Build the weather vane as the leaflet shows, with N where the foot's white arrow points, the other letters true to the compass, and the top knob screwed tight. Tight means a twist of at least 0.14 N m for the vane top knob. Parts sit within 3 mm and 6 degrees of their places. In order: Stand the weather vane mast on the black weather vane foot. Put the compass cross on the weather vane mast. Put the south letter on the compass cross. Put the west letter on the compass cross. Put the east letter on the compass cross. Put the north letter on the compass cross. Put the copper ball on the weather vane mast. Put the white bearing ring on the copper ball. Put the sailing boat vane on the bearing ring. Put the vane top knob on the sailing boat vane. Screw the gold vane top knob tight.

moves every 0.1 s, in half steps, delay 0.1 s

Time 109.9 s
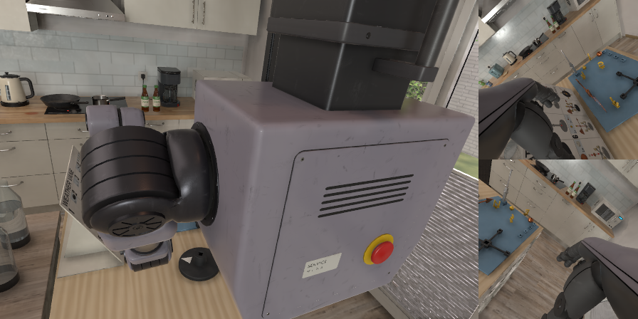C525 R532621496500600500459500591096t515488623i526605624m505606625r484606622l460602603e558620412 L413615443500600500541500409096t515512623i526395624m505394625r484394622l460398603e460617371

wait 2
Rr501490501l500498501
Rr504458494l505476507
Rr505437467l511447495
Rr504448447l512439467
Rr501477457l507461453
Rr500496478l502489465
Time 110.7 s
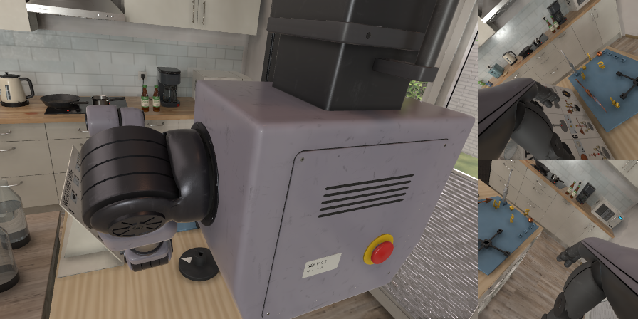C525 R532621496500600500459500591096t515488623i526605624m505606625r489543592l471549598e558620412 L413615443500600500541500409096t515512623i526395624m505394625r484394622l460398603e460617371

Rr500499493l499502485
Rr500500495l500501494
R513508502498508504500t500503501i500497501m500496500 L493504495501498501500
R534522504497520511500t500507501i499493501m500493500r500501498 L482510489506498503500
R558538507495534521500t500510501i499490501m500490500 L464518476512496508500
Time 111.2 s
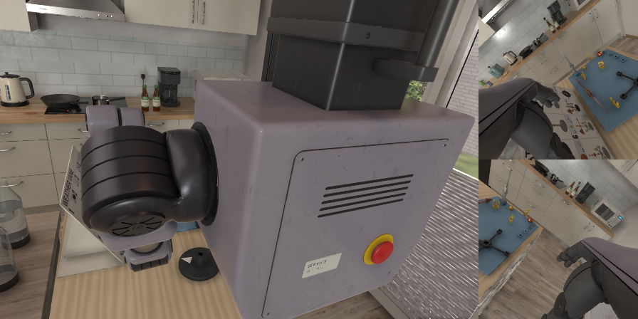C525 R534622497498600499463500593096t515489623i526604625m505604625r489540567l473538560e563621411 L412615442499600501542501409096t515512623i526395624m505394625r484394622l460398603e459618369

R576552509493546528500t500511501i499490500m500489500 L444524462519494512500
R589560511497554532500t500510500i499490500m500489500 L434526449525494515500
R590562510500556533500t500511500i499490500m500489500 L440518443527496518500
R590560507503556533500t500511500i499489500m500489500 L454506444527502518500
R589560508506556533500t500511500i499490500m500489500 L468496448528508515500
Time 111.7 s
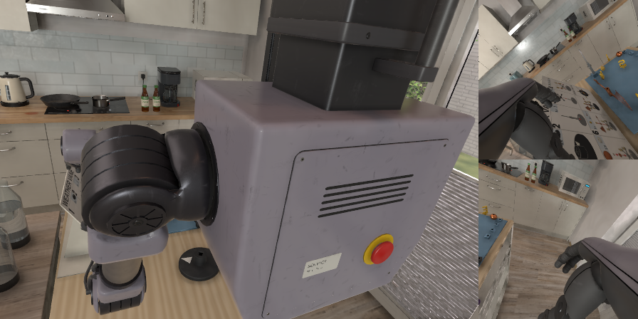C525 R552634499474597501502499600070t515504625i524588626m505589625r489540566l473538560e587624404 L398620432488598518544521413096t515512623i526395624m505394625r484394622l460398603e450626349

R590564507511558533500t500511500i499490500m500489500 L485490448526512514500
R588564504514558533500t500510500i499490500m500489500 L505484452526516511500
R586564505517556531500t500509500i499495500m500495500 L525478459525520507500
R587564507520558528500t500502500i500495500m500495500 L537476463522524504500
R585564507523558525500t500503500 L539480472517522501500
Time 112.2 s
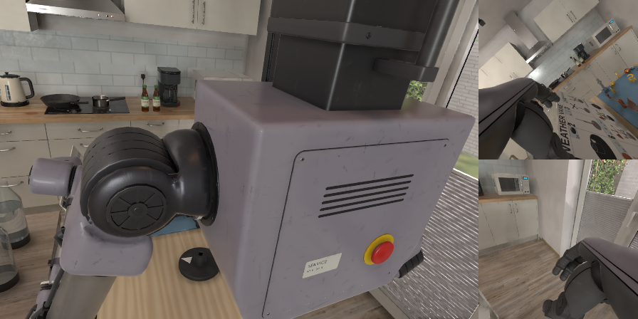C525 R575650502454584529551499586038t515520625i523573626m505573625r489540566l473538560e609623389 L396616421481589542530546416096t515512623i526395624m505394625r484394622l460398603e437627315

R580562505525558521500t500502499i500496499 L532486482510516499500
R571558506523552519500t500509498i500494499m500495499r500500498l500500498 L520492490507510499500
R552546504521540514500t500501500i500499500m500499500r500500499l500500499 L507496496
R532530503514526506500i500502500m500501500r500499500l500500501
R514512501506512503500r500500501l500500501
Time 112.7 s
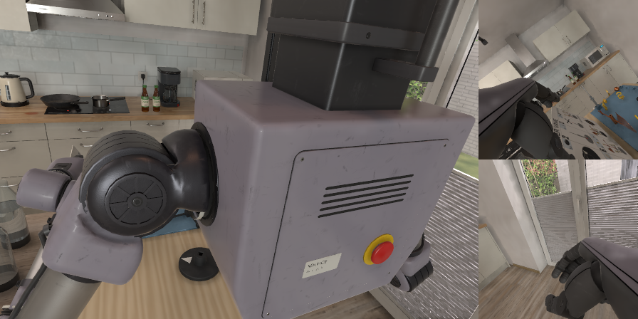C525 R595665505462566565585498552028t515526624i522568625m505568625r489540565l473538559e608625382 L404613416487584553519554418096t515512623i526395624m505394625r484394622l460398603e431621300

hold
R500500500
hold
B500499502
B500495507
